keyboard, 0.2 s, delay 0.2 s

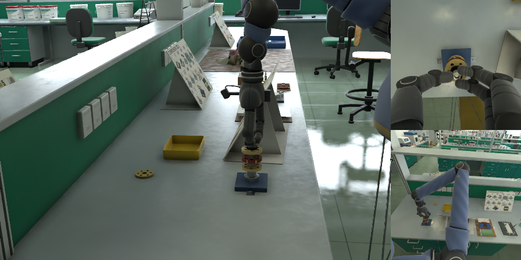R 146 463 1332, 0 100 0, 25 0 97, 4, tips 0 -16 158, 15 12 159, -15 9 159. Camera 590, -1 30 95, 100 3 0

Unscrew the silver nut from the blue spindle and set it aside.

> d1 q21 x4
